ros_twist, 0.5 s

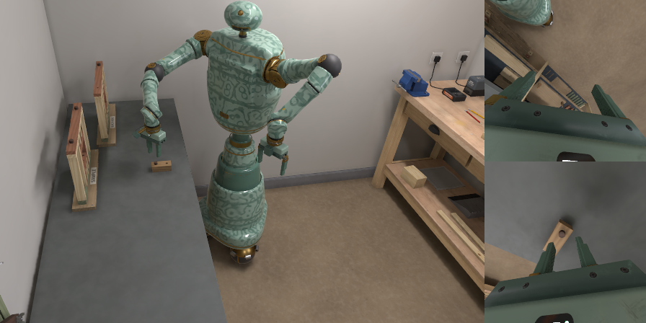R 537 -68 935, 0 0 -100, 17 -99 0, 40. L 310 423 1007, 0 0 -100, 1 100 0, 110. Base. Camera 1450 1154 2021, -63 -49 -60, -65 75 7

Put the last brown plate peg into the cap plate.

right_twist: {linear: {x: 0.003, y: 0.011, z: -0.005}, angular: {x: 0.00, y: 0.00, z: 0.00}}
right_gripper: {position: 0.040}
left_twist: {linear: {x: 0.000, y: 0.000, z: 0.000}, angular: {x: 0.00, y: 0.00, z: 0.00}}
left_gripper: {position: 0.110}
cmd_vel: {linear: {x: 0.000, y: 0.000}, angular: {z: 0.000}}
